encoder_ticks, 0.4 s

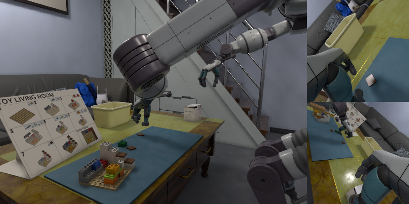R joints 80 97 -68 119 105 -34 -36, 543 -458 276, 0 0 -100, 70 71 0, 50, tips 22 23 153, 30 93 155, 6 93 154. L joints 86 34 -81 99 20 -64 53, 744 45 75, 5 16 -99, -94 33 0, 26, tips 24 -26 133, 25 -91 135, 9 -54 93. Torso joints 288. Camera 105 865 369, 55 -82 -16, -83 -56 1
2963,3148,1276,3398,3247,1657,1639,50,22,23,153,30,93,155,6,93,154,3029,2435,1123,3176,2279,1320,2655,26,24,-26,133,25,-91,135,9,-54,93,288

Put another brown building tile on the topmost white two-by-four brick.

2963,3149,1275,3398,3249,1658,1638,50,22,23,153,30,93,155,6,93,154,3013,2401,1124,3137,2246,1313,2678,26,24,-26,134,24,-90,135,9,-54,92,288
